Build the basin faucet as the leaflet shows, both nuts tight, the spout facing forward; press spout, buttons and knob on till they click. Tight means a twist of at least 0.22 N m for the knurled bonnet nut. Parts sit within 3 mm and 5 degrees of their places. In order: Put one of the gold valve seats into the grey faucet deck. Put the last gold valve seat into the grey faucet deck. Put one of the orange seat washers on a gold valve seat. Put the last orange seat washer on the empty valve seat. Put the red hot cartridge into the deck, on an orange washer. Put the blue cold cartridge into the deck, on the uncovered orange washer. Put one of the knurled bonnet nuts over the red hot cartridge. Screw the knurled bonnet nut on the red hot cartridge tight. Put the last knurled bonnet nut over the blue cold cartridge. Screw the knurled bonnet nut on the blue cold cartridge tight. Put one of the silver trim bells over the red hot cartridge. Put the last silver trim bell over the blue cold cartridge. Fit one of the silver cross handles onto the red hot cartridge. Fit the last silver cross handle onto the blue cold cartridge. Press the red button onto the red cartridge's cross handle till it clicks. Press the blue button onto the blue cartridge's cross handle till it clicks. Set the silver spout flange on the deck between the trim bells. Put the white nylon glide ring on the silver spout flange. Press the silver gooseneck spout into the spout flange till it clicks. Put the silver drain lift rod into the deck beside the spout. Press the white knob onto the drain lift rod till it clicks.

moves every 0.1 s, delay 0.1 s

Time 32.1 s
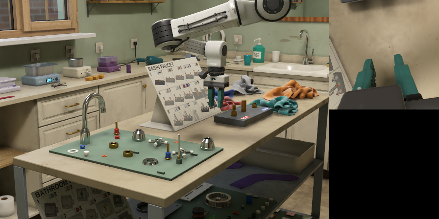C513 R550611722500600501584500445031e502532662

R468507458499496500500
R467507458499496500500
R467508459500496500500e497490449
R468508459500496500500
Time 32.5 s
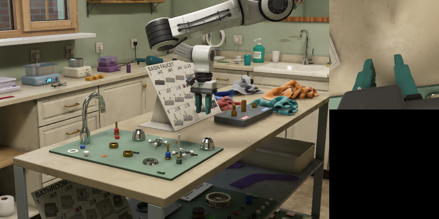C513 R536614704500600500587500450031e497530639

R468509458499496500500
R468509458499496500500
R468511459500496500500
R469513461500496501500e510493460
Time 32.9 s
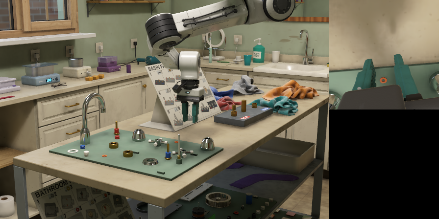C513 R522618686501600500590499456031e499526617

R473516466500496501500e509495470
R479517474500497500500
R487517483500498500500
R494514492
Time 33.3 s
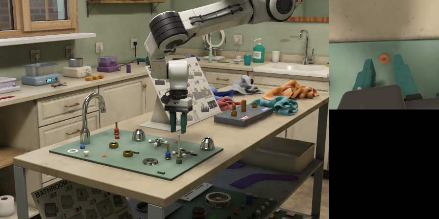C513 R512625673500600500592500460031e503525602

R499508498
hold
R500500500
hold
R500500500
R500502500
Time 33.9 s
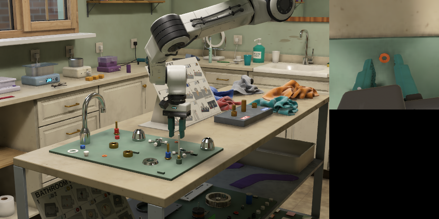C513 R511628672500600500592500461031e504527601

R500504500
R500505500
R501506500
R501506500
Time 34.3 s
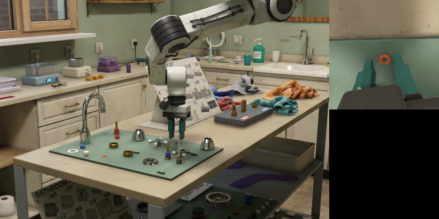C513 R511630672500600500592500461031e504528601

R500505500
R500505500
R500505500
R500504500
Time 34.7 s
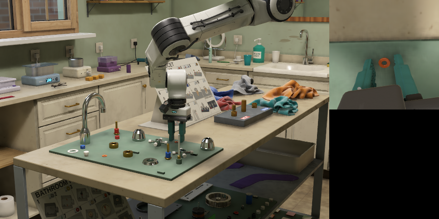C513 R511633672500600500592500461031e505530602

R500504500
R500505500
R500500500
hold
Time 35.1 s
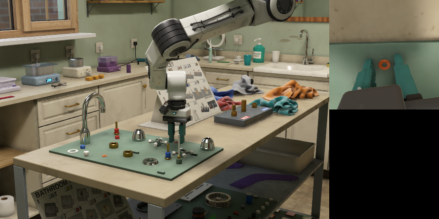C513 R511634672500600500592500461031e505531602

hold
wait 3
R500500501500499500483
hold
R501500501500500500500
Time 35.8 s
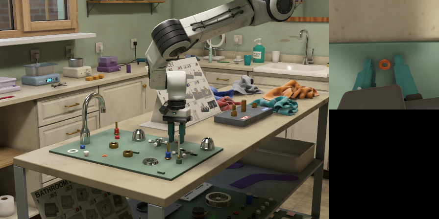C513 R511633672500600500592500461031e505531602

hold
R500500500
hold
hold
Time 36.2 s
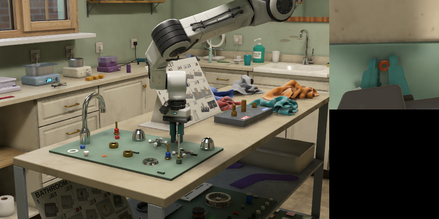C513 R511634672500600500592500461017e505531602

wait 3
R501492500
R502484502500501500500
R509478510500503500500
R516476520500504500500
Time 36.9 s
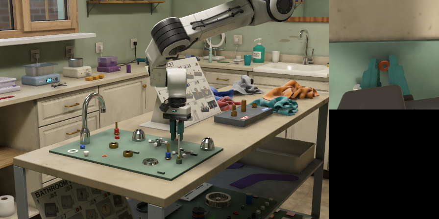C513 R511630672500600500592500461017e504529602

R524478529500507500500
R529481535500509500500e487496536
R532484538500509500500
R532487539500509500500
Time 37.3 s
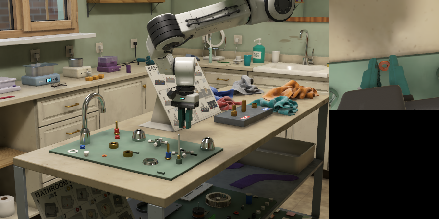C513 R521621684500600500588500452017e500526612

R533489539500509500500
R533490539500510499500
R533491539500510500500e499505552
R533492540500509500500e502504554
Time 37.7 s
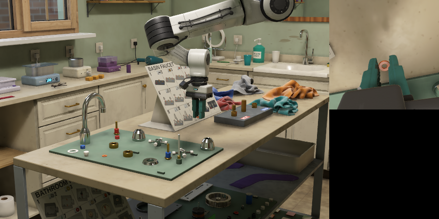C513 R535616701500600500580500440017e497529632

R534493540500509500500e506505554
R534494539500510500500e509505552
R533494540500510500500e513504552
R533495540501509500500e516503550
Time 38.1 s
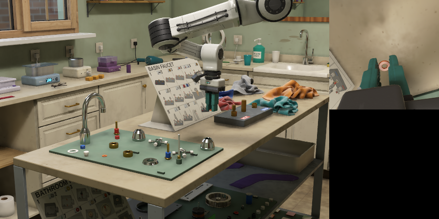C513 R549613718500600499570500429017e500531656

R533496540501509500500e519504548
R533498540500510500500e522504547
R533500539500510500500e525503546
R532504538501509500500e526504541
